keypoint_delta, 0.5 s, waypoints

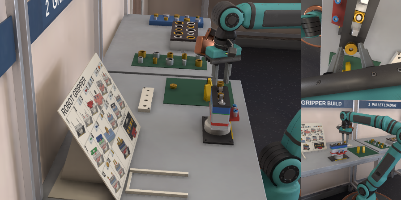R 256 641 1496, 0 100 0, -93 0 -38, 33. Camera 798, 1 43 90, 100 -3 0

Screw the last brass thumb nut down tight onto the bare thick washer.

R491480515496500503499500497
